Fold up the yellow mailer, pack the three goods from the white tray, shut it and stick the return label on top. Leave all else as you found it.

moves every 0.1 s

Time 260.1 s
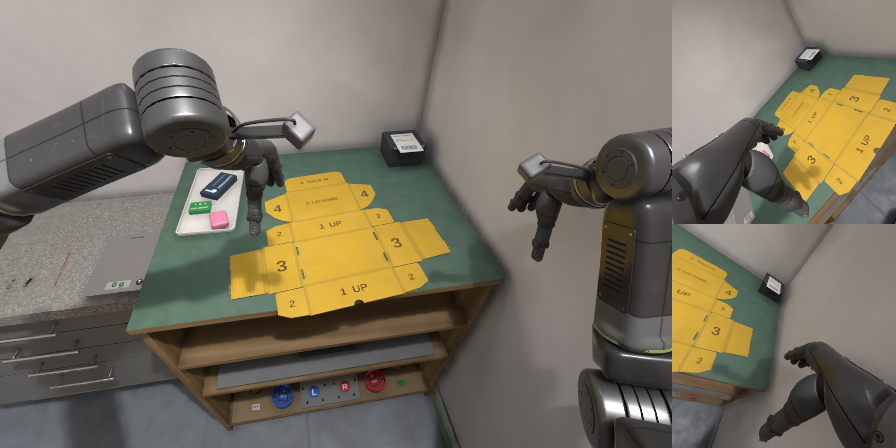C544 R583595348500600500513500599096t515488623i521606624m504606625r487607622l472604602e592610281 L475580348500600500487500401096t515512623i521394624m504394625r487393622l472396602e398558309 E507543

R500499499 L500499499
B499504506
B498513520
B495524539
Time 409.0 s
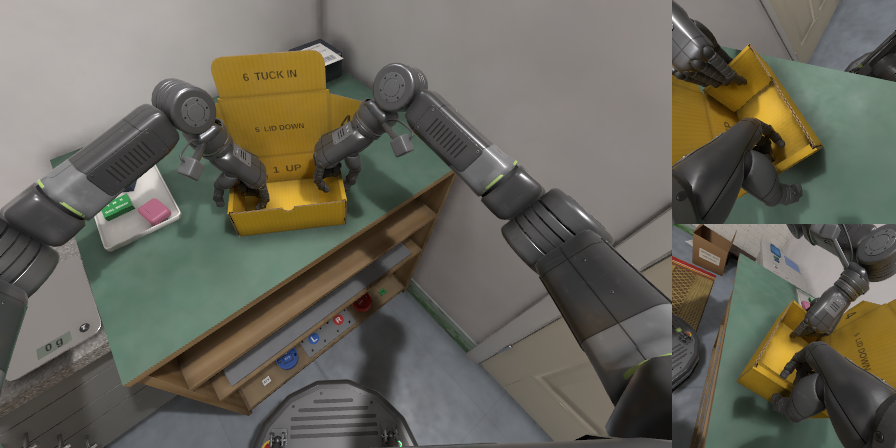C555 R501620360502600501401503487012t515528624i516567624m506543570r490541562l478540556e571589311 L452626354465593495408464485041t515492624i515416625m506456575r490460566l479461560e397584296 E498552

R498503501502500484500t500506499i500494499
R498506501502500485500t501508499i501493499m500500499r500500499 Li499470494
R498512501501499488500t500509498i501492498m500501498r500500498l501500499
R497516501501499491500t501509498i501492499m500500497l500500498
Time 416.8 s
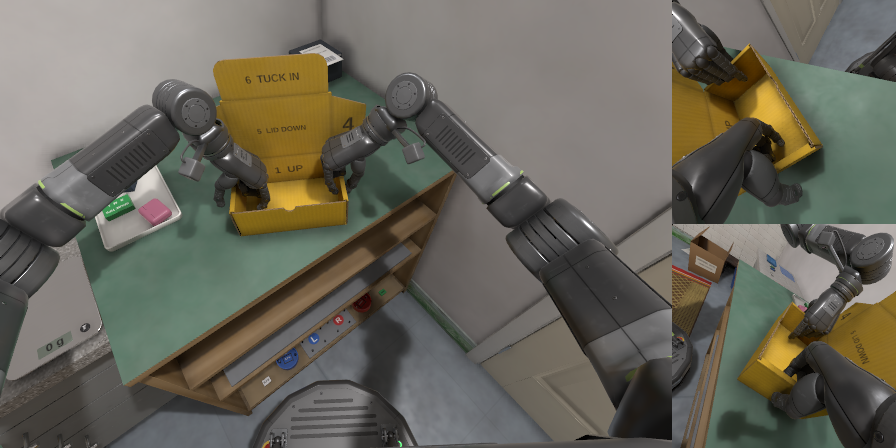C555 R503623361490600500402491485006t515529625i517554625m507546559r490543557l478542552e574593309 L453627354465594496408465485042t515492624i515415626m506456575r490460566l479461560e398585297 E498552

Rt500496499i499509500m500498507r500500503l500500501
R502514501t500496499i499509500m500496510r500498506l501497503
R502515501t500498500m499499513r500499504l500499503
Rt500502500m499500518r500497504l501497504
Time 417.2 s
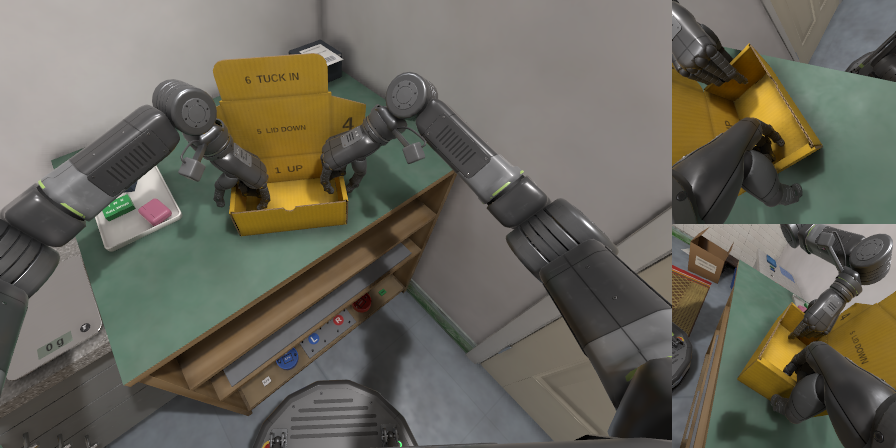C555 R503622361490600500402490485013t515526624i515564625m507543561r490541561l478540554e574593309 L453627354465593496408465485042t515492624i515415625m506456575r490460566l479461560e398585297 E498552

R501517500m499501519r500498504
Rm499503517l501499503 Li501477496
Rm499503517r500500502
R498520500m500504517r500501501
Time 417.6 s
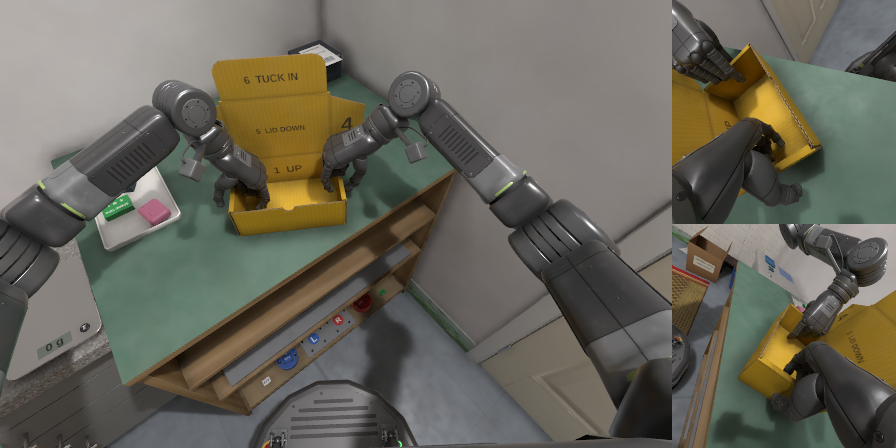C555 R503622361489599501402489486010t515528624i515565625m506541567r490540565l479538558e574593309 L452627354464593496408464484041t515492624i515415625m506456575r490460566l479461560e397585297 E498552

Rm500504518l500500501
Rm500505518
Rm499506519l500501501 Li501476496
Rm498507519
Rm498508519
R497516500t500493500i500507500m498509519 L498509499
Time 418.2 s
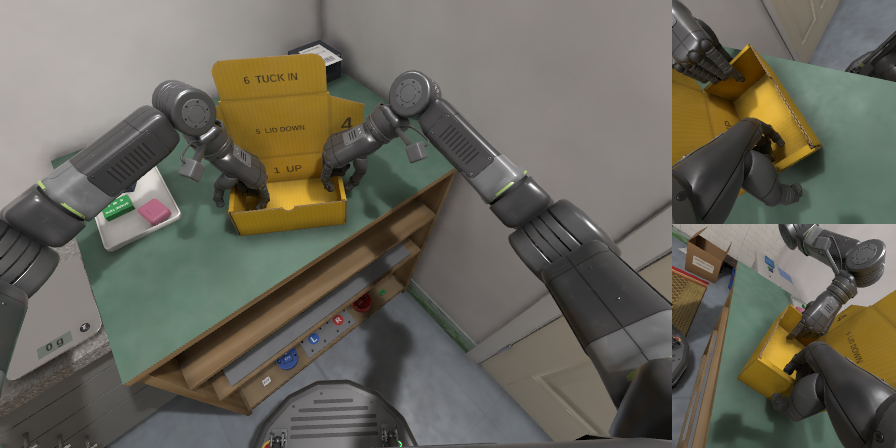C555 R503621361488599501402489486009t515528624i515565625m506540570r490540566l478539559e574593309 L452627354464593496408464484042t515492624i515415625m506456575r490460566l479461560e397585297 E498552

R498508500t500488500i500513500m499509519 L498500499
R498496500t500483500i499517500m499510519 L499489499i502477496
R499484500t500486500i499514500m500510516 L499477500
R502473499499501500500 L497465499500499501500i500509502
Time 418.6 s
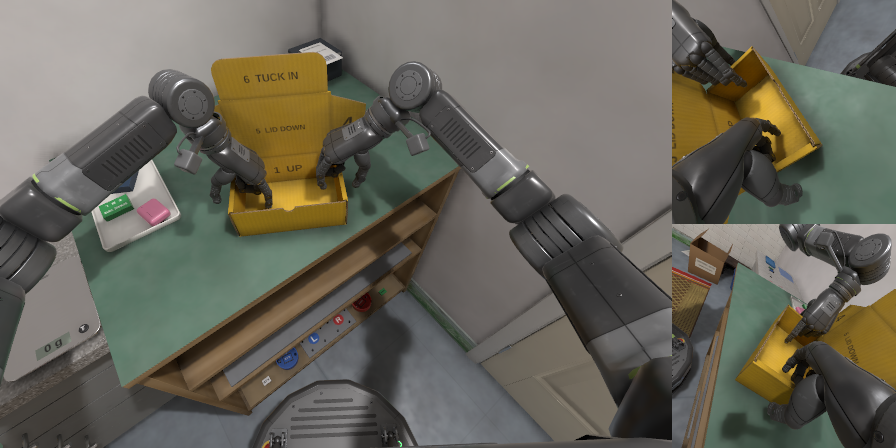C555 R503619360490600499401490486034t515514624i515581625m505547586r490540566l478539559e575591309 L452623352463593494408463485053t515492624i516393622m506456575r490460566l479461560e397582296 E498552

R507462498501505502500m501497491e519487500 L495459498501498499500i499520504
R516464495502511506500i500501500m501491489 L492462496503493497500i499520503
R524472494503519511500m500494488 L489471495506485493500
R531479493504525515500 L485481493508478490500
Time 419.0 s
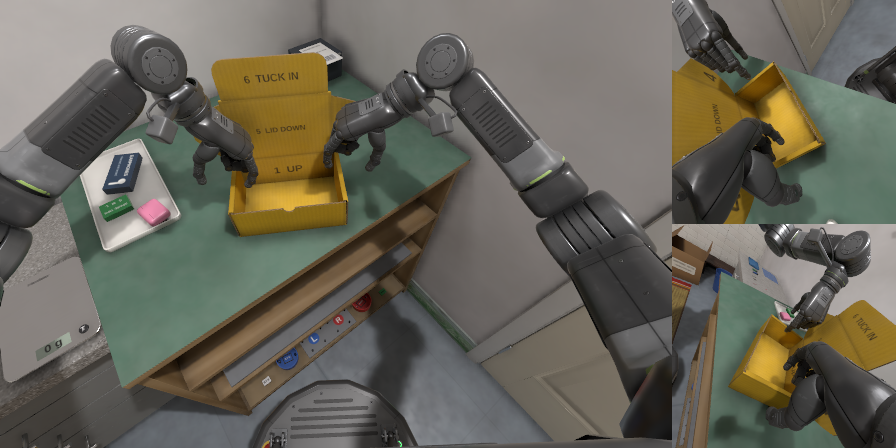C555 R509604359483598504402483500041t515508624i515585625m506544578r490540566l478539559e584589306 L450607352467594495409467474043t515492624i515413625m506456575r490460566l479461560e393577295 E498552

R534481492505528517500m500500496 L482487492510474487500
R533482491505528517500 L482490492510473486500i500501500
R533484492505529518500 L481491492511472486500
R533484492505529518500 L481491492511471486500
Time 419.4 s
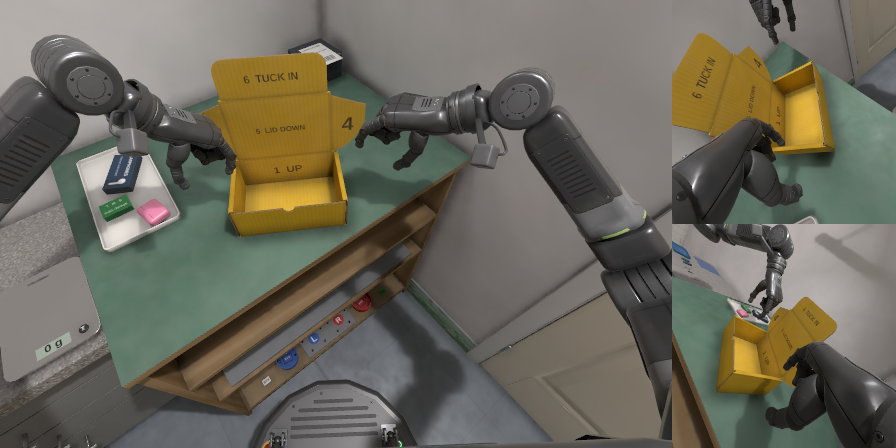C555 R522596357464591522416458535041t515508624i515585625m506544575r490540566l478539559e604596288 L444601349487599500422490438042t515492624i515414625m506456575r490460566l479461560e380579281 E498552

R532484492505528517500 L482492491511471486500
R524487493504522513500 L482492491511471485500e479496465
R511493496502512507500 L482492491511471485500
R501499499 L485493493509478489500
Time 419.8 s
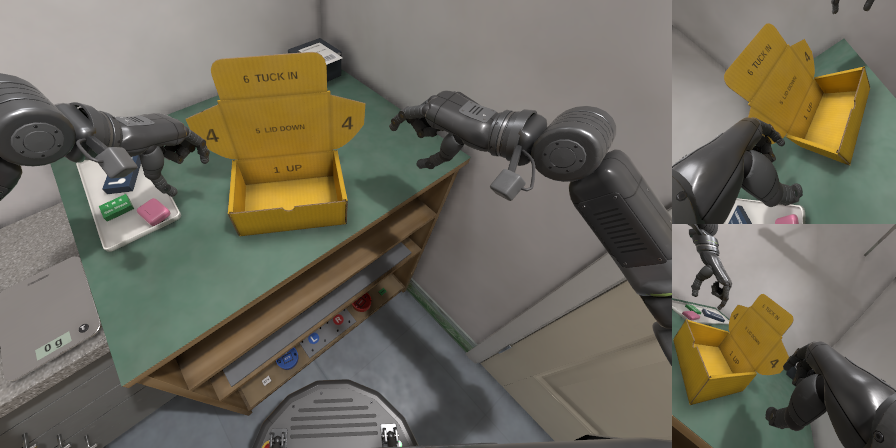C555 R532590355457582539439442555041t515508624i515585625m506544575r490540566l478539559e612599274 L437597347504599514453515413042t515492624i515414625m506456575r490460566l479461560e370577264 E498552

L492498496504489494500
L497501499501497498500
L499502500
hold
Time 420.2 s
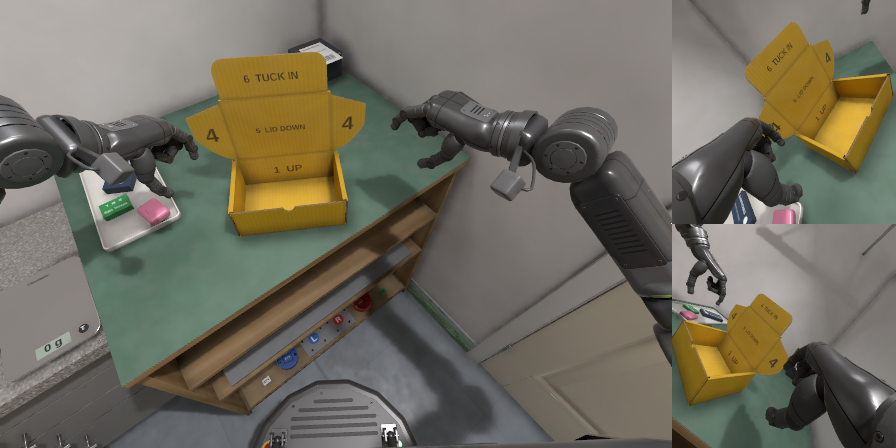C555 R533590355457582538439442555041t515508624i515585625m506544575r490540566l478539559e613599274 L436596346507598519463521409042t515492624i515414625m506456575r490460566l479461560e368576260 E498552

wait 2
R498500499 L498502499
R497500498 L498501498
hold
L498501498
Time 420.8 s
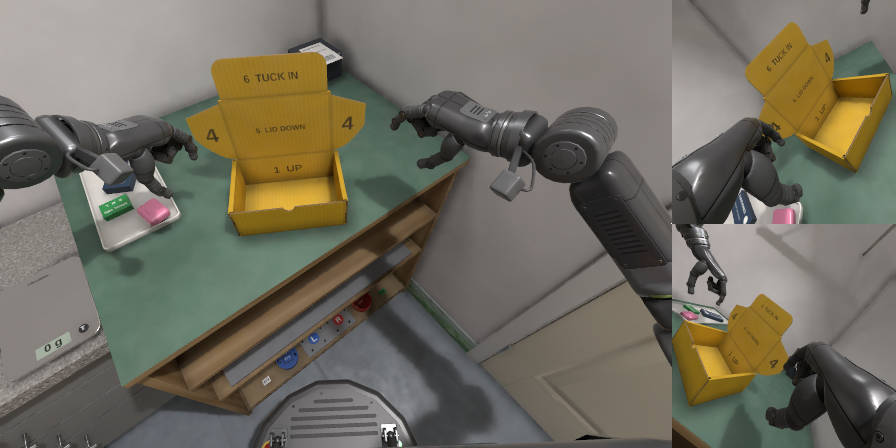C555 R532590355457582538439442555041t515508624i515585625m506544575r490540566l478539559e613599274 L436596346507598519463520409042t515492624i515414625m506456575r490460566l479461560e368576260 E498552

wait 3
Rt500498501i501502501m500500502r500500501
Rt500493501i502508501m499501517r500498510l500500502
Rt500486500i504512500m498520539r499507535l502497519
Rt500483499i505516499m498544546r497539553l498517544
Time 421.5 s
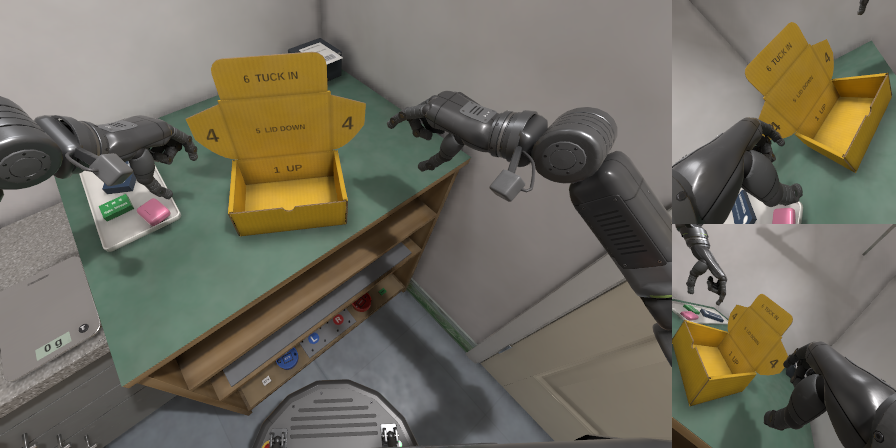C555 R532590355457582538439443555053t515501625i517593626m505546595r490538580l479537565e613600274 L436596345507598519463520409042t515492624i515414625m506456575r490460566l479461560e368576260 E498552

Rt500487498i504512498m499554532r498558544l493553543
Rm500541512r499552520l490563522
Rm500524500r500528502l495541501
Rr500516497l500517494
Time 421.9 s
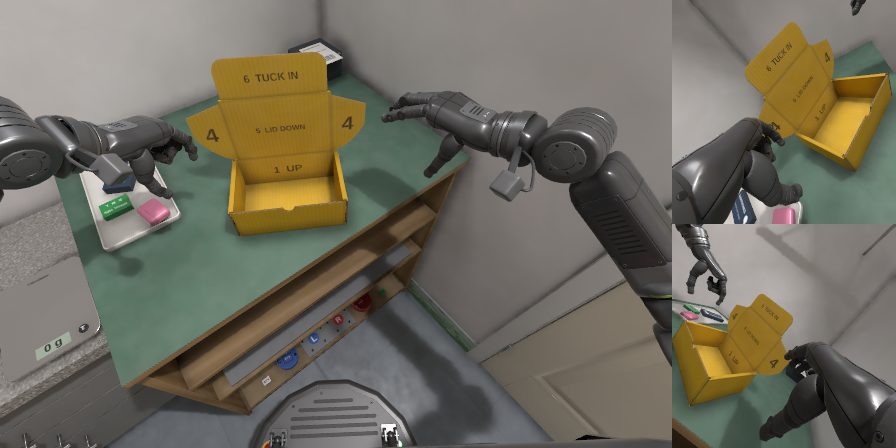C555 R532590355457582538439443555096t515488623i521605624m504602626r488598624l471596606e613600274 L436596345507598519463520409042t515492624i515414625m506456575r490460566l479461560e368576260 E498552

Ri500501500l501507497
Rm500501500 Li500499501m500500501
Rr500501500 Lt500505501i501493501m499499513r499500503l500501501
Rl500502499 Lt500512501i503490501m498488534r499497528l501502516
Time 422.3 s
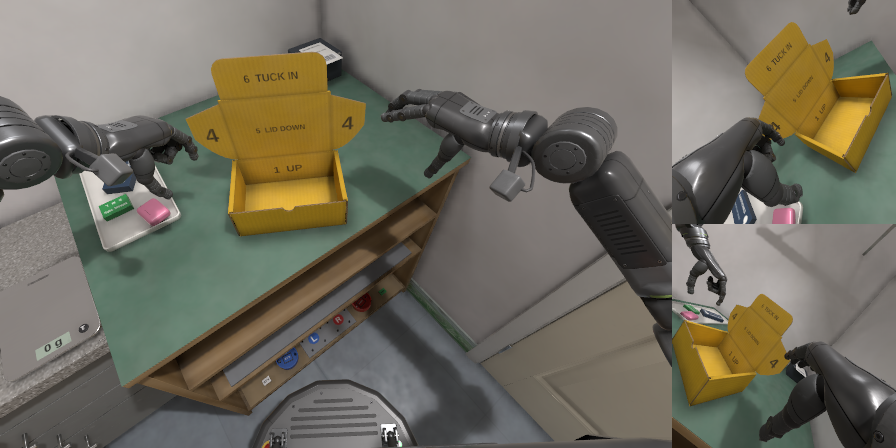C555 R532590355457582538439443555096t515488623i521606624m504606625r488607621l472603603e613600274 L436596345507598519463520409044t515494624i515412626m506457578r490460567l479461560e368576260 E498552

Lt500517499i505484499m498458546r496469552l499488539
Lt500514498i504489499m499446535r496445550l493454545
Li503492498m500456515r498438525l492435524
Lm500474502r501463504l495453504
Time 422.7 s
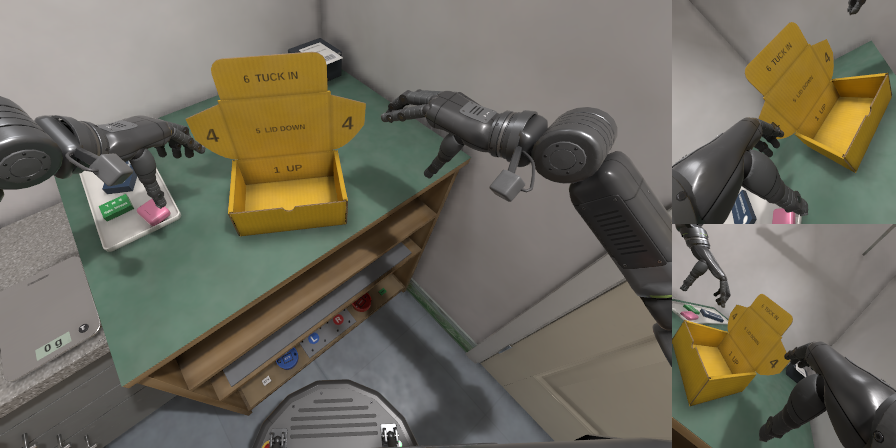C555 R532590355457582538439443555096t515488623i521606624m504606625r488607622l472604602e613600274 L436596345507598519463520409095t515511623i520396625m504406626r486410624l473421609e368576260 E498552

Lm500488500r501483498l499476494
Li500501500m500499499r501496499l500496499
L493504500499491500500t500495501i500510501m500509499r500505499l500506503
L485509501499479499500t500489501i500513501m500511500r500510499
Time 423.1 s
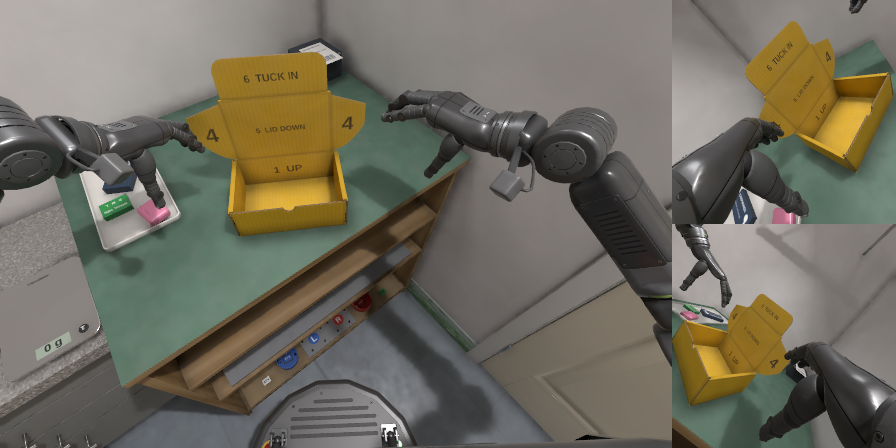C555 R532590355457582538439443555096t515488623i521606624m504606625r488607622l472604602e613600274 L435596345506598519467520408096t515511623i521398625m504399625r488397622l472401605e368576260 E498552

L480512502499470499500t500492501i500506500m500506500r500511500l500503501
L478512503499467499500t500494500i500504500m500505500r500505500l500502501
L476512505499466499500t500497500i500501500m499500500r500503500
L475512508499466499500t500489501i500507501m500503500
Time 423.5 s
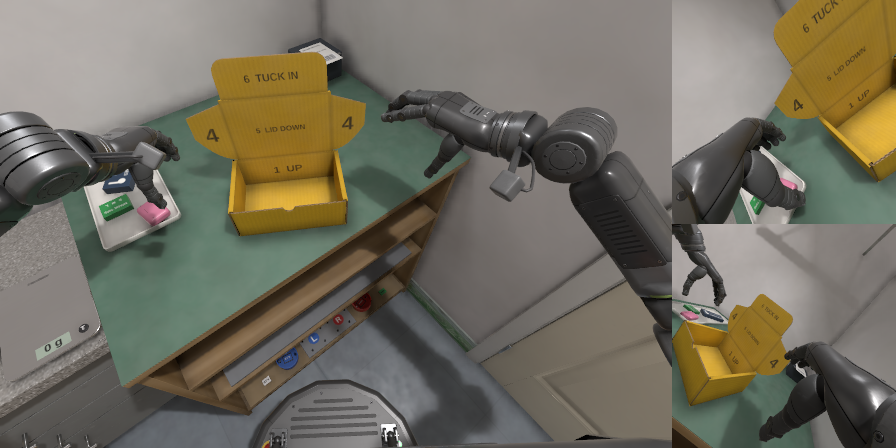C555 R532590355457582538439443555096t515488623i521606624m504606625r488607622l472604602e613600274 L427601347500598519509519402079t515501624i521407625m504407625r488407622l472406607e370580262 E498552

L472512512498466498500t500497500i500501500m500501500r500501500l501500500
L470511515497467498500t500491500i500505500m500504500
L468511519497467498500t500503499i500498499m500501500
L466510524497467498500t500503500i500498500
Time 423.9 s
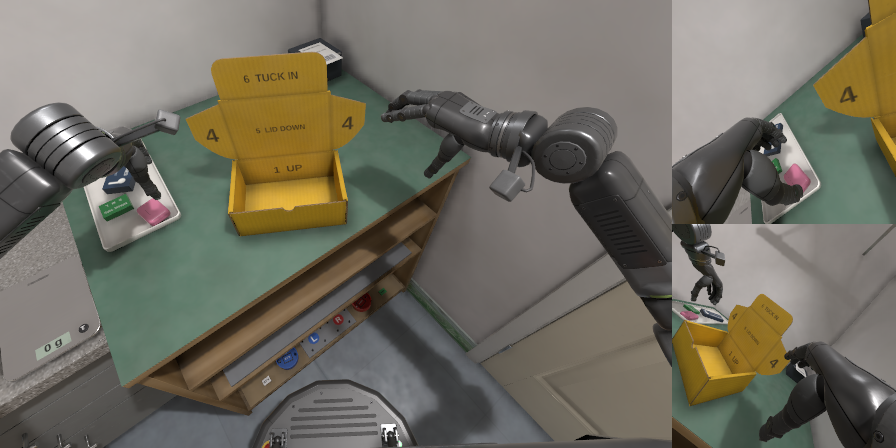C555 R532590355457582538439443555096t515488623i521606624m504606625r488607622l472604602e613600274 L415605353495599514554515417068t515493625i521411625m504409625r488408622l473406607e376586270 E498552

L464510527497467497500m500499500e524506534
L462510529497467496500e525502534
L462509529497467496500e527499535
L462509530497467497500e530496537
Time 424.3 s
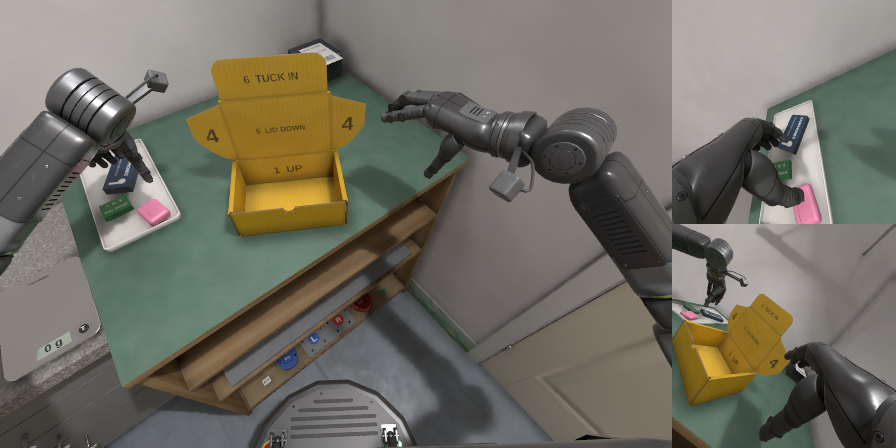C555 R532590355457582538439443555096t515488623i521606624m504606625r488607622l472604602e613599274 L402608363495600508583508445074t515498625i521408626m504409625r488408622l473406607e385588282 E498552

L462509529497467497500
L462509530498467497500
L465508526498471497500
L472506521498477498500
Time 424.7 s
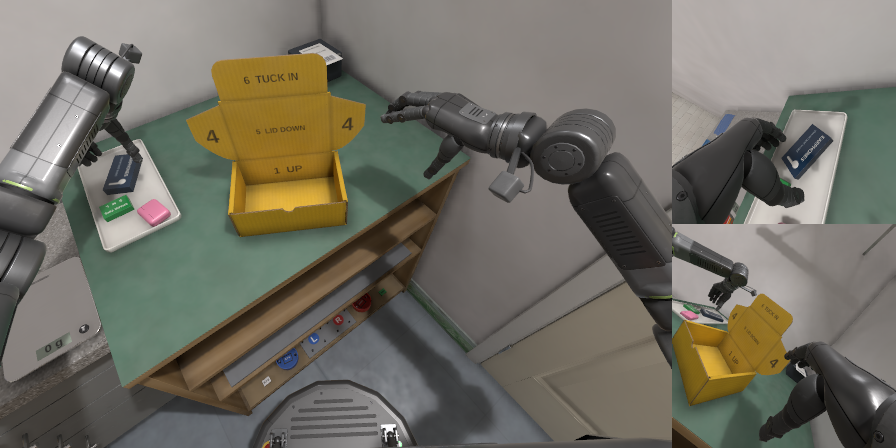C555 R532590355457582538439443555096t515488623i521606624m504606625r488607622l472604602e613600273 L386612375499600502600502492074t515498625i521408626m504409625r488408622l473406607e397583296 E498552

L477505517499481498500
L480504516499483498500
L486503510499488499500
L493501504
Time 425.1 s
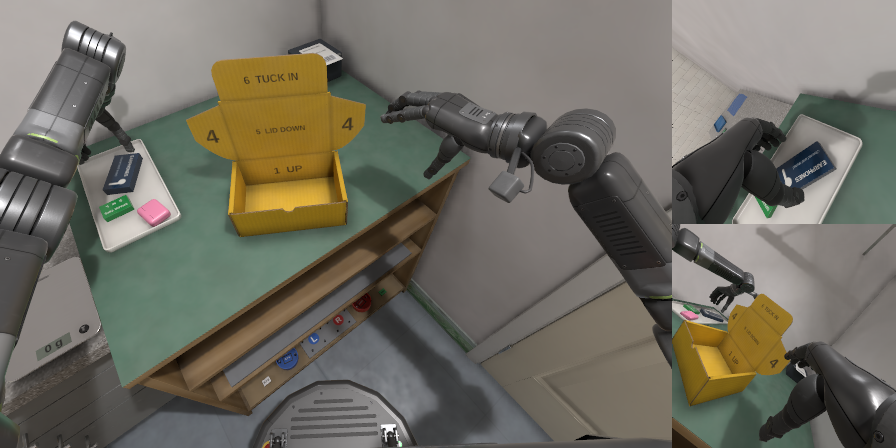C555 R532590355457582538439443555096t515488623i521606624m504606625r488607622l472604602e612600273 L379614381501600499599499516074t515498625i521408626m504409625r488408622l473406607e408573306 E498552

hold
hold
hold
hold
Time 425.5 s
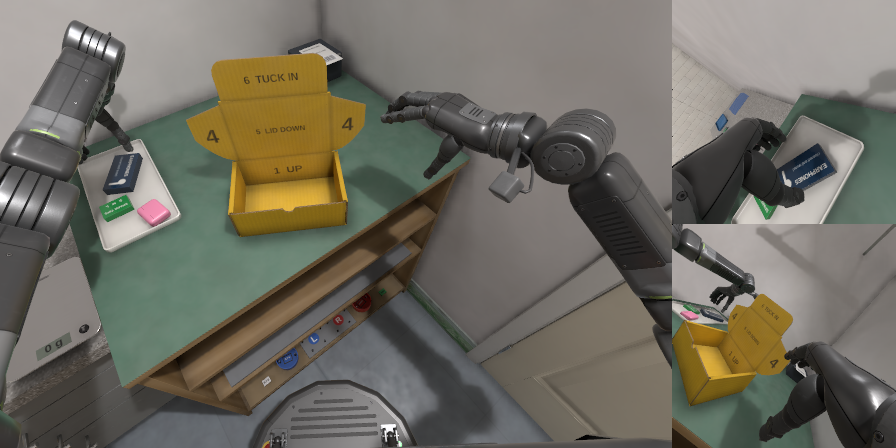C555 R532590355457582538439443555096t515488623i521606624m504606625r488607622l472604602e613600273 L378614381501600499599499516074t515498625i521408626m504409625r488408622l473406607e408573307 E498552

hold
L500500501
hold
L500499501
hold
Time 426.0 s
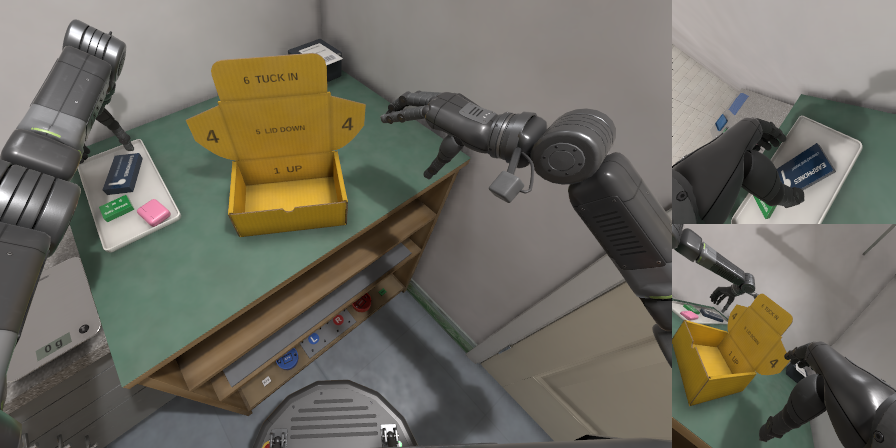C555 R532590355457582538439443555096t515488623i521606624m504606625r488607622l472604602e612600273 L378614382501600499599499516074t515498625i521408626m504409625r488408622l473406607e409572307 E498552

hold
hold
L499516499
L499530499500499500500
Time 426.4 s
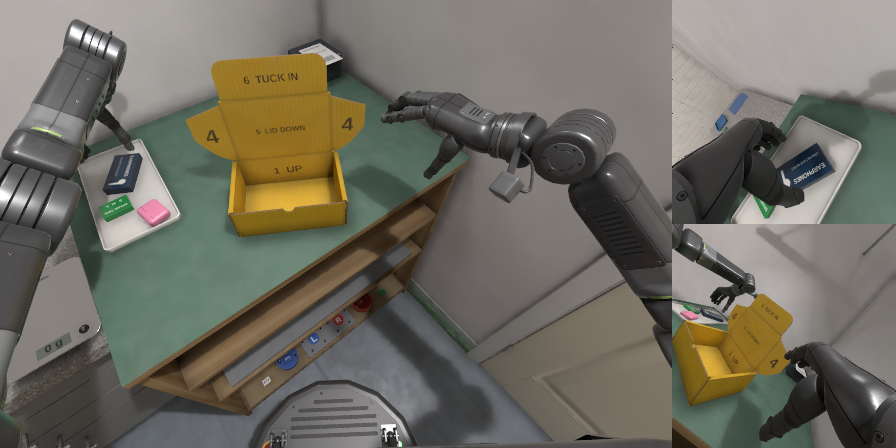C555 R532590355457582538439443555096t515488623i521606624m504606625r488607622l472604602e612600273 L379615382501600500599499516074t515498625i521408626m504409625r488408622l473406607e409573307 E498552

L499536499
L499531499501499500500
L500524499
L499518500
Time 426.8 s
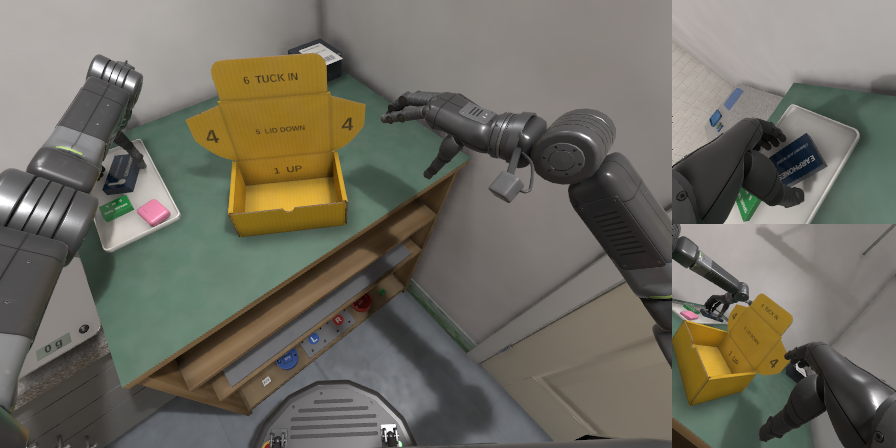C555 R532590355457582538439443555096t515488623i521606624m504606625r488607622l472604602e612600273 L379628381501600500598499518074t515498625i521408626m504409625r488408622l473406607e411578306 E498552

L499509500
hold
L499502500
hold
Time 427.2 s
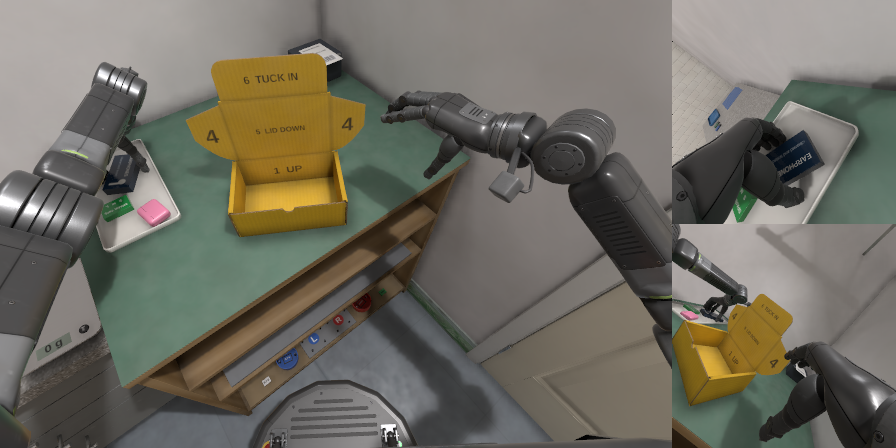C555 R532590355457582538439443555096t515488623i521606624m504606625r488607622l472604602e612600273 L379630381500600500598500518074t515498625i521408626m504409625r488408622l473406607e412578307 E498552

hold
Lt500496500i500504500m500505501r500505500l500504502
hold
Li500504500m500505500r500505500
Lt500497500i500504500m500505500r500505500l500506501
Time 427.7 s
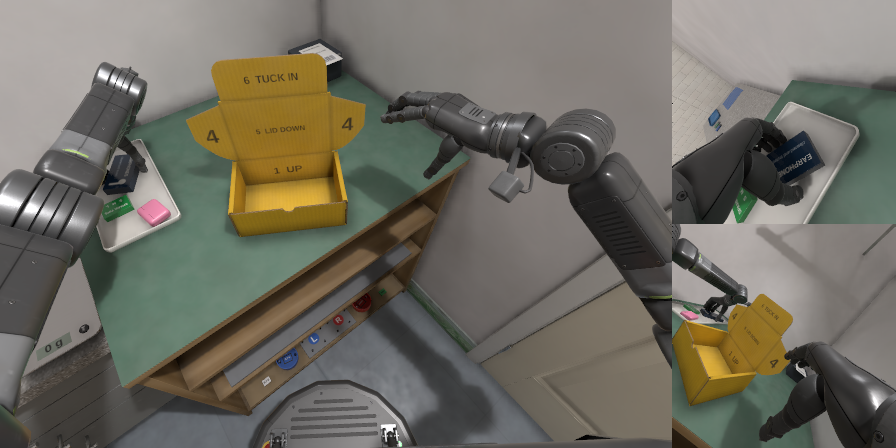C555 R532590355457582538439443555096t515488623i521606624m504606625r488607622l472604602e612600274 L379630381500600500598500518068t515495625i521412626m504411625r488412622l473410609e412578307 E498552

Lt500497500i500504500m500505500r500505500
Lt500497500i500504500m500505500r500505500l500505500
Lt500497500i500505500m500505500r500505500l500503500
Lt500497500i500505500m500505500r500505500l500503500
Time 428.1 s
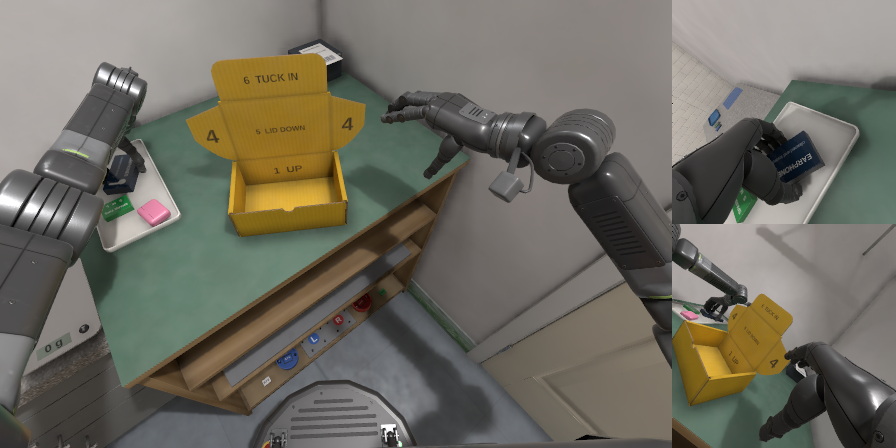C555 R532590355457582538439443555096t515488623i521606624m504606625r488607622l472604602e612600274 L379630381500600500598500518060t515491625i521416625m504417625r488419622l473417609e412578307 E498552

Lt500496500i500505500m500505500r500505500l500504500
Lt500496500i500505500m500505500r500505500
Lt500501500i500505500m500505500r500500499l500503500
Li500505500m500501500r500499500l500503500
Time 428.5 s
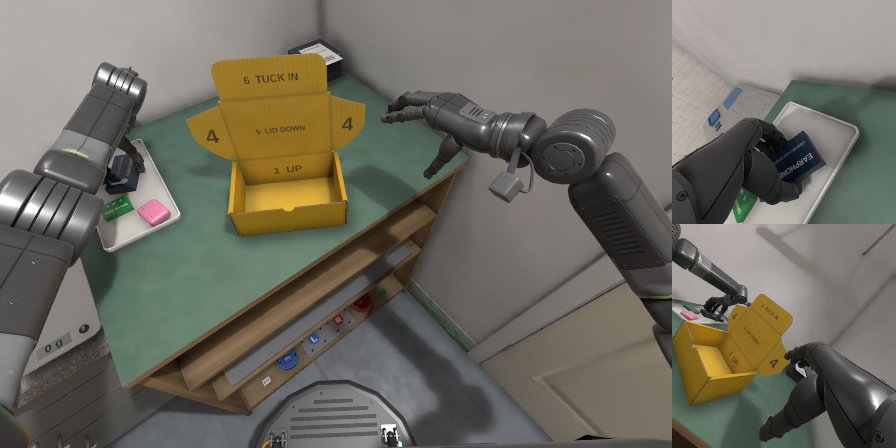C555 R532590355457582538439443555096t515488623i521606624m504606625r488607622l472604602e612600274 L379630381500600500598500518054t515490625i521420626m504422625r487422622l473421610e412578307 E498552

L499502500i500505500m500499500l500503500
Li500505500l500503500
Li500501500m500501500
Lt500494500i500503500m500502500r500501500
Lt500489499i500505499m500503499l500501500
Lt501487499i500506499m500503499r500502500
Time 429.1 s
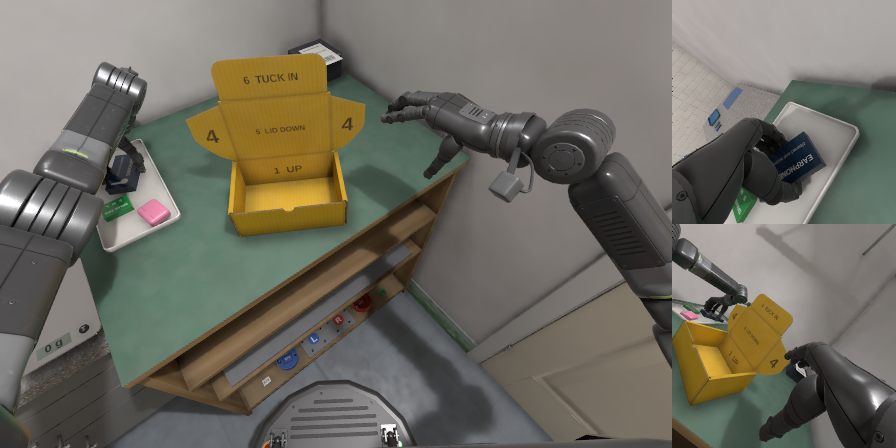C555 R532590355457582538439443555096t515488623i521606624m504606625r488607622l472604602e612600274 L379630381500600500598500518053t515490625i521422626m504422625r487422622l473425610e412578307 E498552

Lt501489499i500507499
Lt500489499i500509499m500506499l500502500
Lr500502500
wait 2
L499494500
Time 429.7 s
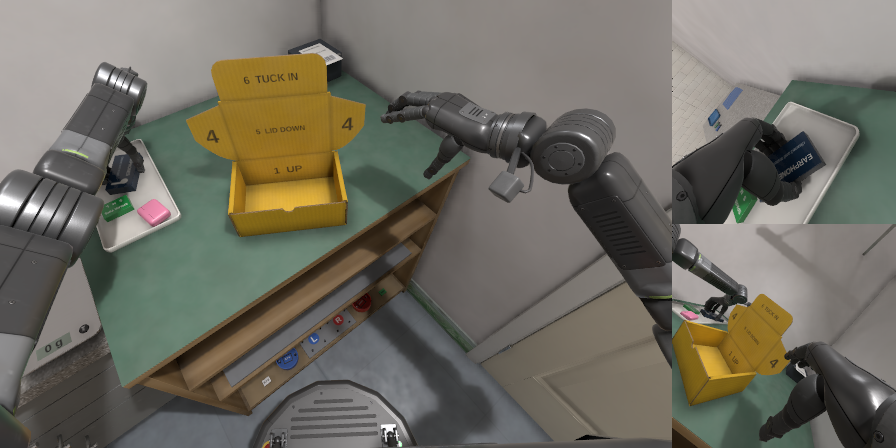C555 R532590355457582538439443555096t515488623i521606624m504606625r488607622l472604602e612600274 L379630381500600500598500518051t515489624i521423625m504423625r487423622l473427610e412578307 E498552

L499484500
L499470500
L500461499500501500500
L505462495500506500500
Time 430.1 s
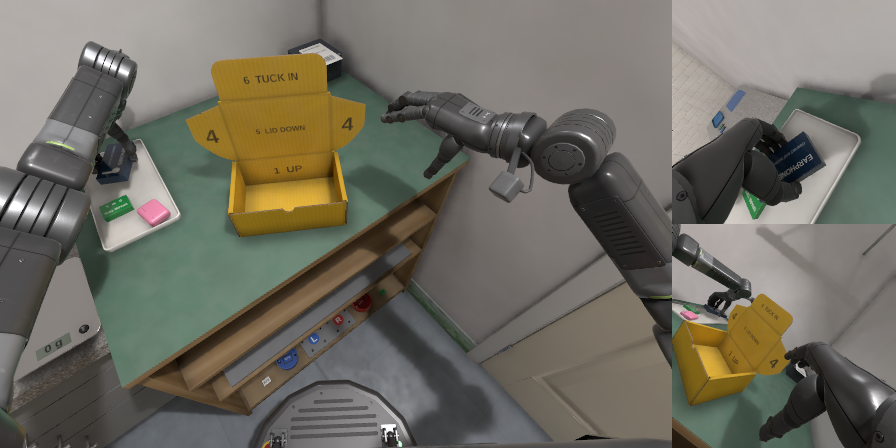C555 R532590355457582538439443555096t515488623i521606624m504606625r488607622l472604602e613600273 L379619381500600500599500517051t515489624i521423625m504423625r487423622l473427610e409576306 E498552

L511469490501511501500e476508485
L519481484501518502500
L524489479502523502500
L529494475502527502500
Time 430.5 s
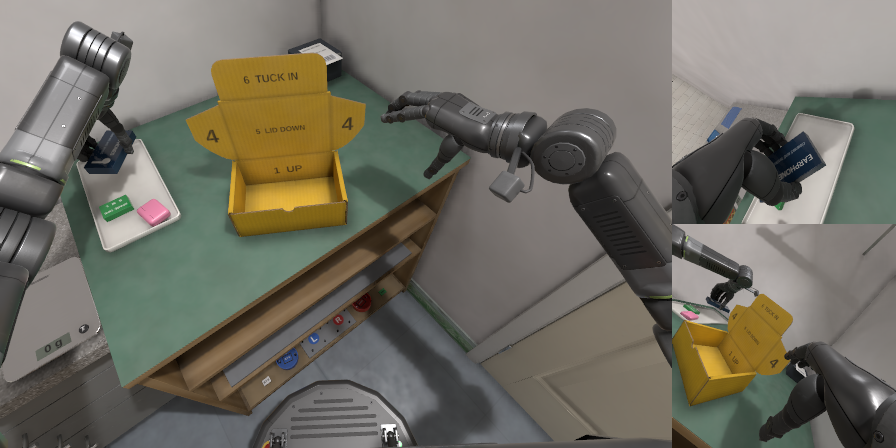C555 R532590355457582538439443555096t515488623i521606624m504606625r488607622l472604602e613600273 L386609376498600502600502494051t515489624i521423625m504423625r487423622l473427610e398582297 E498552

L532495473502530503500
L535496471502532504500
L536496470503533503500e476507471
L535496470502532503500
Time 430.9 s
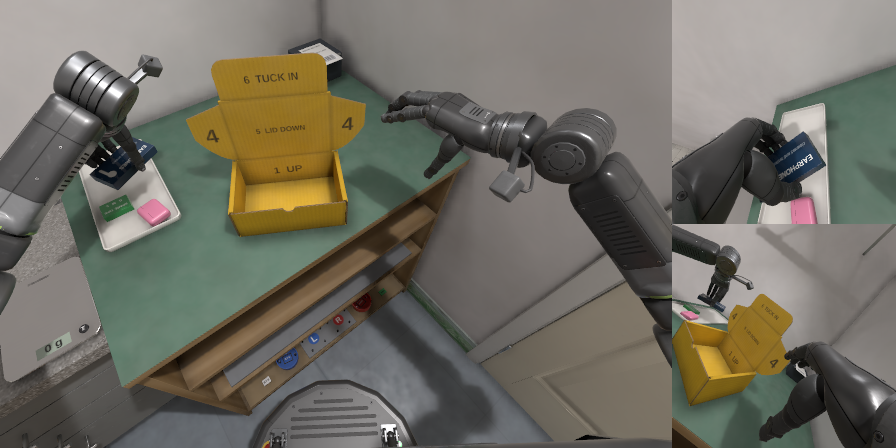C555 R532590355457582538439443555096t515488623i521606624m504606625r488607622l472604602e613600274 L400607365494600508588509453051t515489624i521423625m504423625r487423622l473427610e386588283 E498552

L535496471502532503500
L537496474502531503500
L538497477503529502500
L540498482503526502500
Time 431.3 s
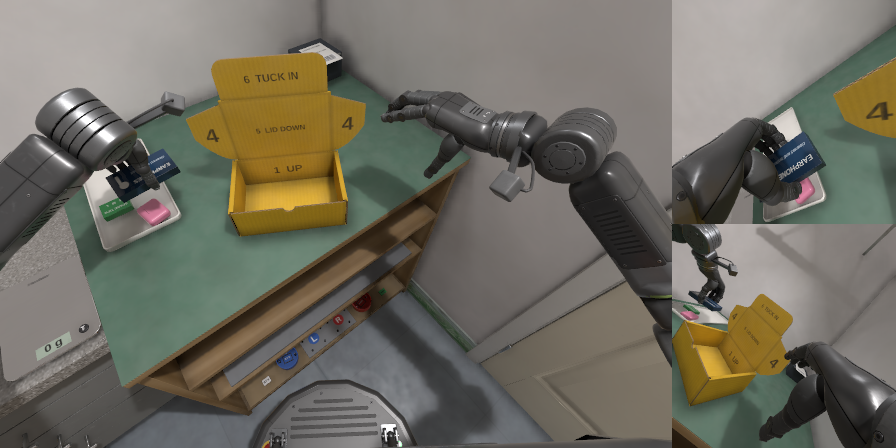C555 R532590355457582538439443555096t515488623i521606624m504606625r488607622l472604602e613600274 L415605355493599514560515421051t515489624i521424625m504423625r487423622l473427610e379587274 E498552

L541499486502522502500
L544499492502518502500t500487499m500503500r500502499e513505516
L546500496502516501500
L547500501502513501500
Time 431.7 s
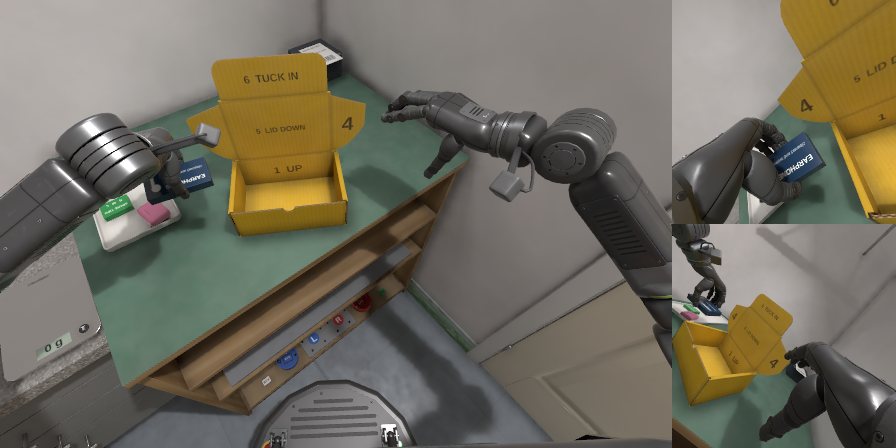C555 R532590355457582538439443555096t515488623i521606624m504606625r488607622l472604602e613600274 L433604351495598519536519409051t515489624i521423625m504423625r487423621l473427610e381589276 E498552

L549502504502510501500
L550502507503508501500
L551503508503507501500
L551502509502506501500e543506534
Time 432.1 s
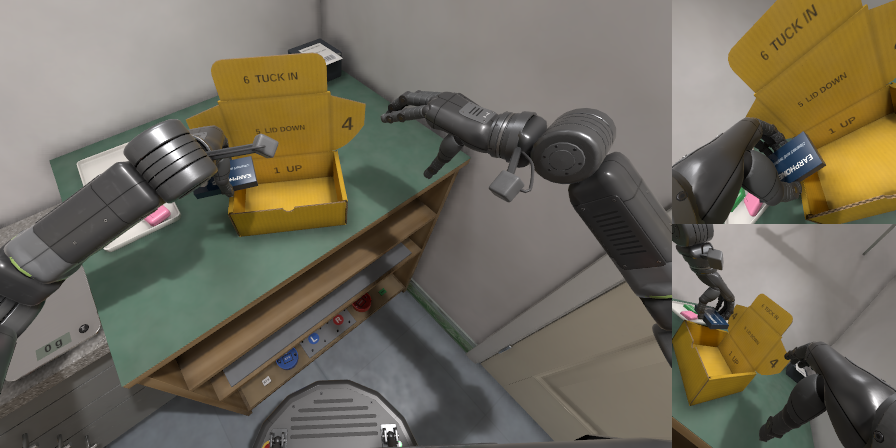C555 R532590355457582538439443555096t515488623i521606624m504606625r488607622l472604602e612600274 L454604354495597523523523406051t515489624i521423625m504423625r487423621l473427610e394594286 E498552

L552503509502506501500e545503533
L547505508502506500500
L539511507500505500500
L526518506498504500500
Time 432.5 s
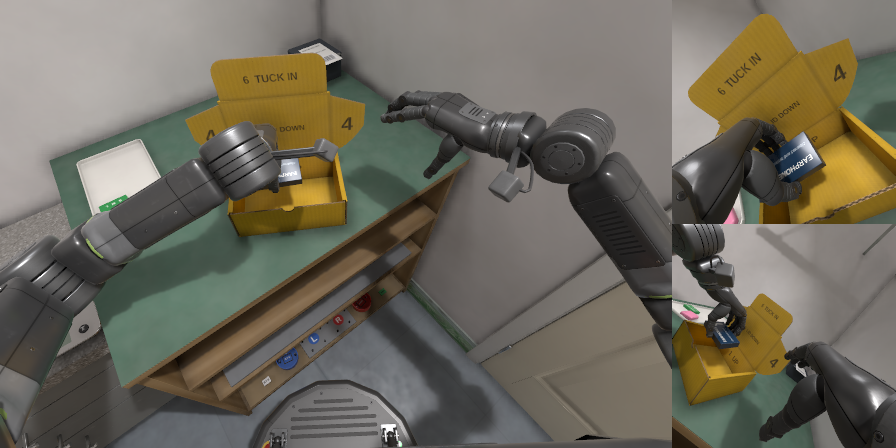C555 R532590355457582538439443555096t515488623i521606624m504606625r488607622l472604602e612600274 L473607357496597524516525404051t515489624i521423625m504423625r487423621l473427610e407596296 E498552

L515526504495503499500
L505532503493501498500
L500536502492500498500
L499534502492500499500e509507500
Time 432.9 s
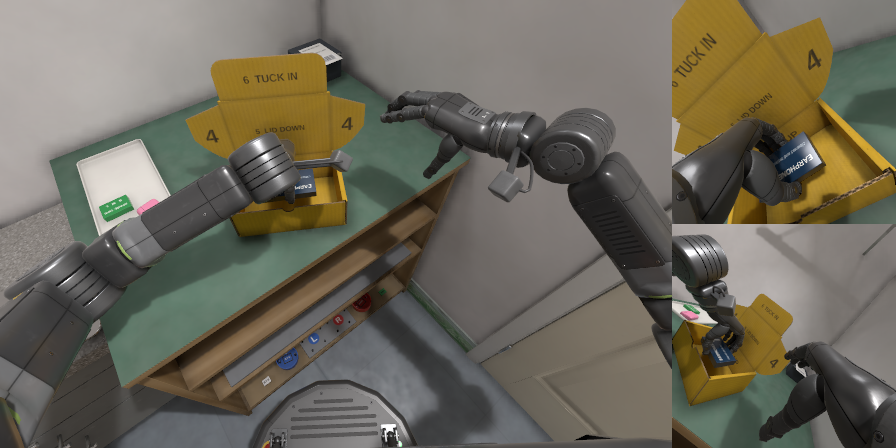C555 R532590355457582538439443555096t515488623i521606624m504606625r488607622l472604602e612600274 L478619359498599516514516402051t515489624i521423625m504423625r487423621l473427610e411600295 E498552

L499530501493500499500e509505501
L499523501495500499500
L498517500496500499500m500504499r500501500
L499510499497500499500
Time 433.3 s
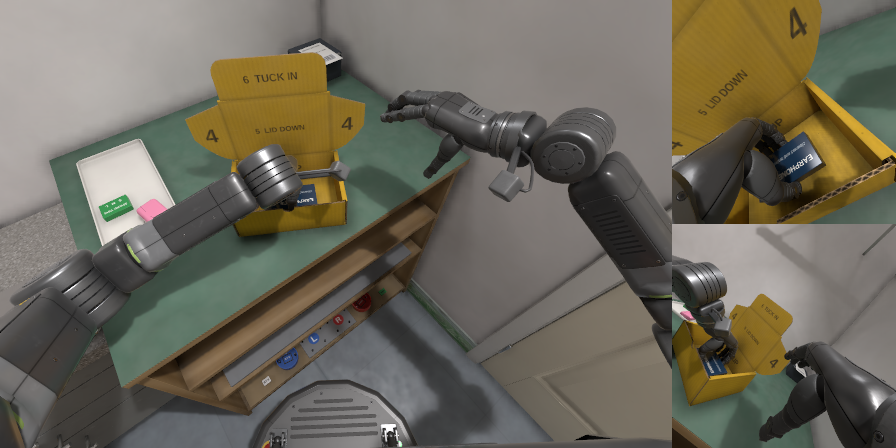C555 R532590355457582538439443555096t515488623i521606624m504606625r488607622l472604602e612600274 L478629359499600507514507401051t515489624i521423625m504423625r487423621l473427610e412602293 E498552

hold
hold
Lt501488499
Lt500494500i500503500m500502500r500501500
L498502499t500501500i500499500m500499500r500499500
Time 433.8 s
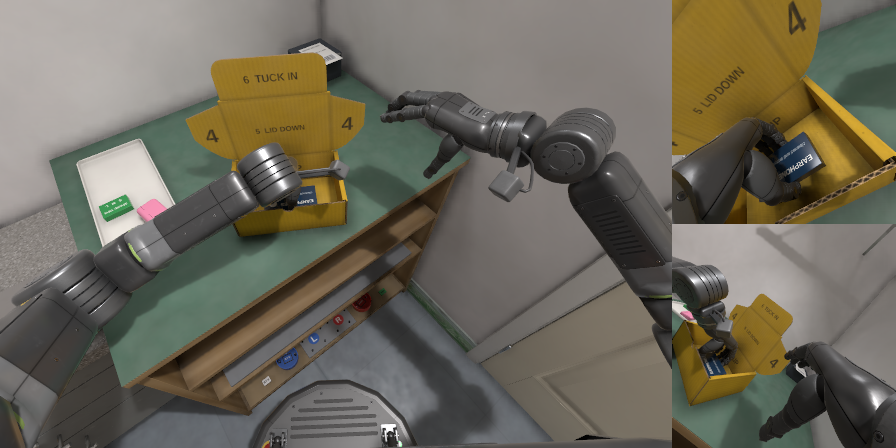C555 R532590355457582538439443555096t515488623i521606624m504606625r488607622l472604602e612600274 L478629359499600506514506401051t515489624i521423626m504423625r487423621l473427610e412602293 E498552

Ll500499500
Lt500502500i500499500m500499500r500498500l500498500
Lt500503500i500498500m500498500r500498500l500497500
Lt500504500i500497500m500497500r500497500l500496500
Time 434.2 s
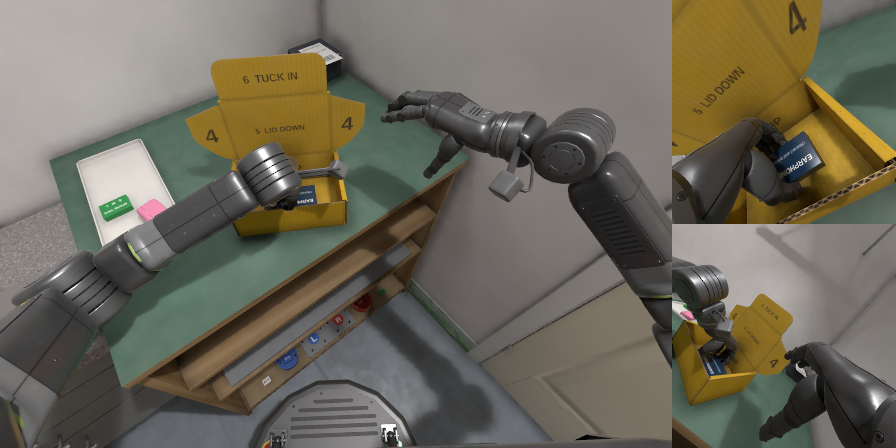C555 R532590355457582538439443555096t515488623i521606624m504606625r488607622l472604602e612600274 L478629360499600506514506401054t515490624i521421626m504421625r487421622l473426610e412602293 E498552

Lt500510500i500489500m500489500r500490500l500486500
Lt500512500r500490500l500484499
Lt500512500
Lt500509499
